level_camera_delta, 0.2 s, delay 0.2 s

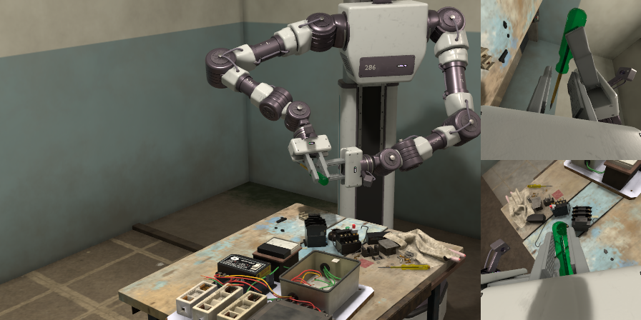R 204 599 1686, 24 64 -73, -95 0 -31, 22. L 192 596 1753, -95 0 -31, 0 -100 0, 30. Camera 1365, -1 30 95, 100 4 0

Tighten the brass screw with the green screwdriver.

R500500500500500500478 L477500494500500500500
